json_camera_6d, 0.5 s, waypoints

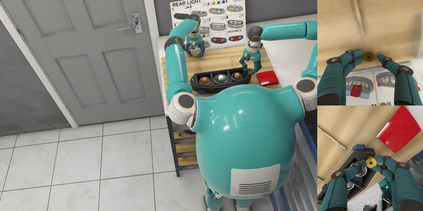R 465 -182 1494, 12 60 79, 75 47 -47, 12, tips 0 -15 144, 12 17 145, -12 12 144. L 213 -299 1701, 13 62 78, -97 -8 22, 35, tips 0 26 146, 12 -26 147, -12 -25 147. Base. Camera 2099, -12 -60 -79
{"right": {"position": [0.465, -0.182, 1.494], "rotation": [0.653, -0.647, 0.394, 0.748, 0.470, -0.468], "gripper": 0.012, "thumb": [0.000, -0.015, 0.144], "index": [0.012, 0.017, 0.145], "middle": [-0.012, 0.012, 0.144]}, "left": {"position": [0.213, -0.299, 1.701], "rotation": [-0.196, 0.784, -0.589, -0.972, -0.075, 0.223], "gripper": 0.035, "thumb": [0.000, 0.026, 0.146], "index": [0.012, -0.026, 0.147], "middle": [-0.012, -0.025, 0.147]}, "base": [0.000, 0.000, 0.000]}

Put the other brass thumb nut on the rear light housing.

{"right": {"position": [0.464, -0.182, 1.495], "rotation": [0.652, -0.647, 0.394, 0.749, 0.471, -0.466], "gripper": 0.000, "thumb": [0.000, 0.009, 0.130], "index": [0.012, -0.009, 0.132], "middle": [-0.012, -0.001, 0.139]}, "left": {"position": [0.213, -0.298, 1.703], "rotation": [-0.196, 0.784, -0.590, -0.972, -0.075, 0.222], "gripper": 0.015, "thumb": [0.000, 0.010, 0.141], "index": [0.012, -0.013, 0.144], "middle": [-0.012, -0.014, 0.144]}, "base": [0.000, 0.000, 0.000]}
